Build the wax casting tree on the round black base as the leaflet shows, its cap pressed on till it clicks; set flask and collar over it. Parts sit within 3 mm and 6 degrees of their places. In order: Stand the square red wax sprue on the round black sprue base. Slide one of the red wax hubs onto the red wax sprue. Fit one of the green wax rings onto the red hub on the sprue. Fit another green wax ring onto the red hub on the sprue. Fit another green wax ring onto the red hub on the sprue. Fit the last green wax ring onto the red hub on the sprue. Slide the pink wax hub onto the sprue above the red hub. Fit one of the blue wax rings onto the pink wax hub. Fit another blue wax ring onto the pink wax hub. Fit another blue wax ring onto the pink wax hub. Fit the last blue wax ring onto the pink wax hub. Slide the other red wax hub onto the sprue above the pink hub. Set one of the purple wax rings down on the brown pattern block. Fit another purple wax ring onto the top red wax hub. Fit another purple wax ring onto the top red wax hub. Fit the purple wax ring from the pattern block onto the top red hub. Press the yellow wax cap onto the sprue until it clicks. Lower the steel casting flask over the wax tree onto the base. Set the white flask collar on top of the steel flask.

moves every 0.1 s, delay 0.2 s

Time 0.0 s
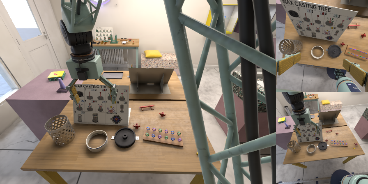C537 R444609369500600500600500498176e508461293

hold
B500497502
B500491506
B500482513
B500472519
B499463525
B498455531
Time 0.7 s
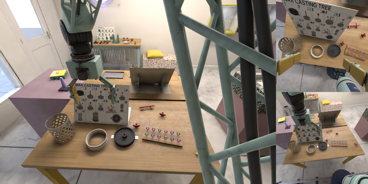C537 R444609369500600500600500498176e507461293

B498448536
B496443539
B493439542
B491435545
B488434546
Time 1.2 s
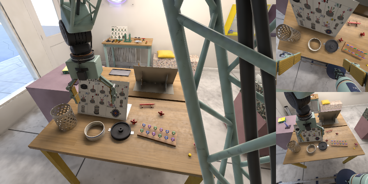C537 R444609369501600500600499498176e505461294

B486434545
B485436545
B483439543
B482443541
B482449537
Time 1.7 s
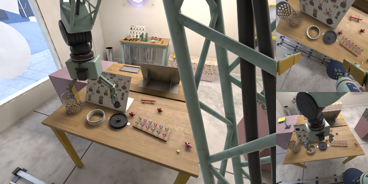C537 R444609369501600500600499498176e505461294

B482455533
B484463528
B487471523
B490479517
B494487510
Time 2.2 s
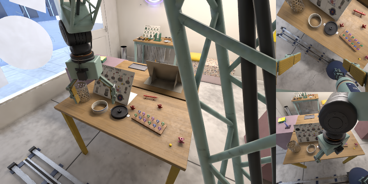C537 R444609369500600501600500498176e506461294

hold
hold
hold
hold
hold
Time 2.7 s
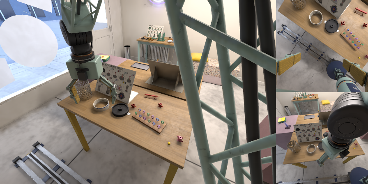C537 R444609369500600500600500498176e508461292

hold
R500502500
R500508500e500508500
R500516500e500517500
R500524500e500522500
R500526500e499522501
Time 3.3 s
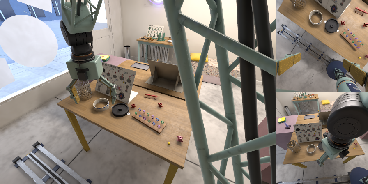C537 R444610369500600500600500498176e507461293

R500525500e499521501
R500521500e500520500
R500520500e500520499
R500520500e500520499
R500520500e500520499
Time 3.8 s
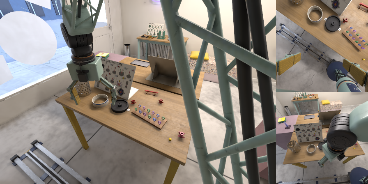C537 R444611369500600500600500498176e507461293

R500519500e501520499
R500515500e502519498
R500508500e502513497
hold
hold
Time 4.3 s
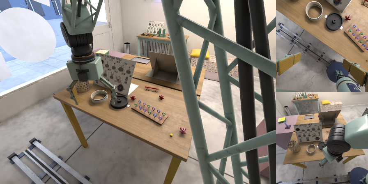C537 R444610369500600500600500498176e507461293

hold
hold
R506502507500501500500
R513504516499504501500
R524507529498509503500
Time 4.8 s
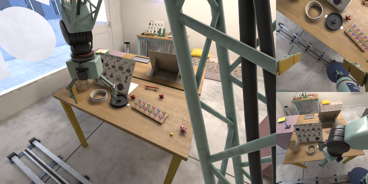C537 R444609369500600500600500498176e508461292

R532509539497513504460
R539510547497517505460
R542512550497520505460
R543512551496523506460
R543512552496525506460
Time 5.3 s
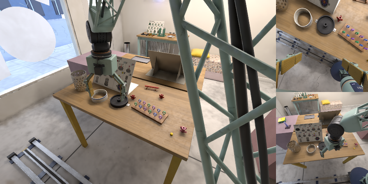C537 R458613386494600496598505479163e514464304

R544512552496526506460
R544512551497527507460
R544513552497527507460
R544512551496528507460
R543513551496528507460
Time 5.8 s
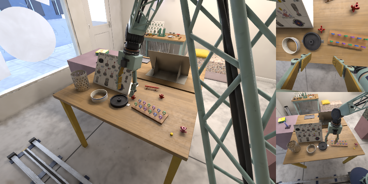C537 R481619414479597492576511437091e527473325

R544513551497529507473
R543513550497528507500
R543512550497528507500
R543512550497527506500
R543512550497526506500
